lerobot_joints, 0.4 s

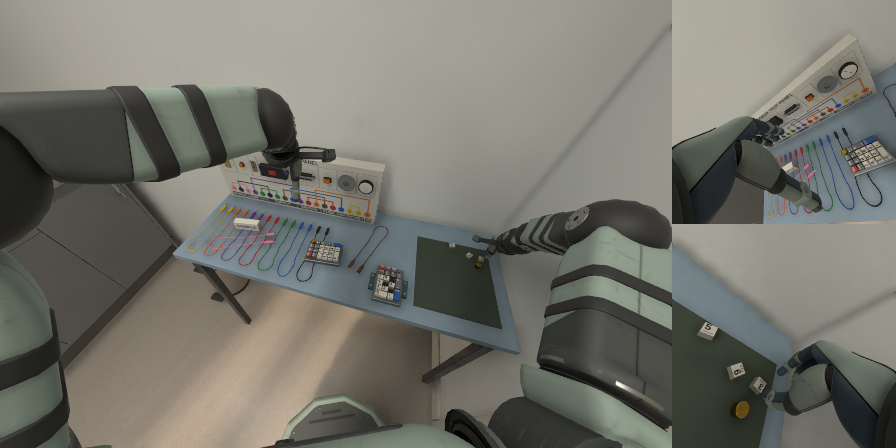R joints 116 41 -13 74 3 2 -2, 514 -588 50, 0 1 -100, 74 -68 0, 14, tips 13 20 104, 13 58 105, 5 36 62, -8 34 55. L joints 147 -1 43 85 44 -24 -3, 571 26 361, 0 0 -100, -100 0 0, 81, tips 13 10 103, 18 -89 104, 3 -89 105, -11 -90 102. Torso joints 771. Base. Camera 134 -13 684, 67 -9 -73, -13 -99 0
{"right_j1.pos": 115.7, "right_j2.pos": 41.0, "right_j3.pos": -12.7, "right_j4.pos": 74.1, "right_j5.pos": 3.4, "right_j6.pos": 2.1, "right_j7.pos": -2.1, "right_grip.pos": 18, "right_thumb_x.pos": 12.9, "right_thumb_y.pos": 20.2, "right_thumb_z.pos": 104.4, "right_index_x.pos": 12.6, "right_index_y.pos": 58.2, "right_index_z.pos": 105.4, "right_middle_x.pos": 5.3, "right_middle_y.pos": 36.3, "right_middle_z.pos": 62.2, "right_ring_x.pos": -8.1, "right_ring_y.pos": 34.0, "right_ring_z.pos": 55.1, "left_j1.pos": 147.3, "left_j2.pos": -1.0, "left_j3.pos": 43.0, "left_j4.pos": 84.6, "left_j5.pos": 44.1, "left_j6.pos": -24.1, "left_j7.pos": -3.0, "left_grip.pos": 100, "left_thumb_x.pos": 12.6, "left_thumb_y.pos": 10.3, "left_thumb_z.pos": 103.3, "left_index_x.pos": 17.8, "left_index_y.pos": -89.0, "left_index_z.pos": 104.3, "left_middle_x.pos": 3.4, "left_middle_y.pos": -89.5, "left_middle_z.pos": 105.3, "left_ring_x.pos": -10.6, "left_ring_y.pos": -90.1, "left_ring_z.pos": 102.1, "t1.pos": 770.8, "forward.pos": 0.0, "left.pos": 0.0, "turn_left.pos": 0.0}

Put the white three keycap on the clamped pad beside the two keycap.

{"right_j1.pos": 111.3, "right_j2.pos": 41.2, "right_j3.pos": -10.7, "right_j4.pos": 71.6, "right_j5.pos": 2.2, "right_j6.pos": 3.2, "right_j7.pos": -1.6, "right_grip.pos": 18, "right_thumb_x.pos": 13.0, "right_thumb_y.pos": 20.6, "right_thumb_z.pos": 104.4, "right_index_x.pos": 13.2, "right_index_y.pos": 58.3, "right_index_z.pos": 104.9, "right_middle_x.pos": 5.3, "right_middle_y.pos": 36.6, "right_middle_z.pos": 61.8, "right_ring_x.pos": -8.1, "right_ring_y.pos": 33.9, "right_ring_z.pos": 54.7, "left_j1.pos": 147.3, "left_j2.pos": -1.0, "left_j3.pos": 42.9, "left_j4.pos": 84.5, "left_j5.pos": 44.1, "left_j6.pos": -24.2, "left_j7.pos": -3.0, "left_grip.pos": 100, "left_thumb_x.pos": 12.6, "left_thumb_y.pos": 10.3, "left_thumb_z.pos": 103.3, "left_index_x.pos": 17.8, "left_index_y.pos": -89.0, "left_index_z.pos": 104.3, "left_middle_x.pos": 3.4, "left_middle_y.pos": -89.5, "left_middle_z.pos": 105.3, "left_ring_x.pos": -10.6, "left_ring_y.pos": -90.1, "left_ring_z.pos": 102.1, "t1.pos": 770.8, "forward.pos": 0.0, "left.pos": 0.0, "turn_left.pos": 0.0}
